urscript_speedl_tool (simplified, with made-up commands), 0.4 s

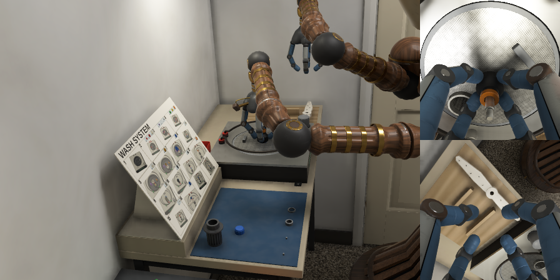R 363 572 1861, 0 100 0, -26 0 -97, 55, tips 0 -37 179, 37 0 179, 0 38 179, -37 0 179. L 131 722 1539, 0 100 0, -97 0 24, 37, tips 0 28 178, 28 0 178, 0 -29 178, -29 1 178. Camera 1679, -4 43 90, 100 10 0

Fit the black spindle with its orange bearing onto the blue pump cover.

right: speedl(in_tool([0.000, 0.000, 0.000, 0.00, 0.00, 0.00]), a=5)
right: rq_move(183)
right: set_thumb([0.000, 0.000, 0.000])
right: set_index([0.000, 0.000, 0.000])
right: set_middle([0.000, 0.000, 0.000])
right: set_ring([0.000, 0.000, 0.000])
left: speedl(in_tool([0.001, 0.002, -0.002, 0.00, 0.02, 1.78]), a=5)
left: rq_move(226)
left: set_thumb([0.000, 0.000, 0.000])
left: set_index([0.002, 0.002, 0.005])
left: set_middle([0.000, 0.000, 0.000])
left: set_ring([0.000, 0.000, 0.000])
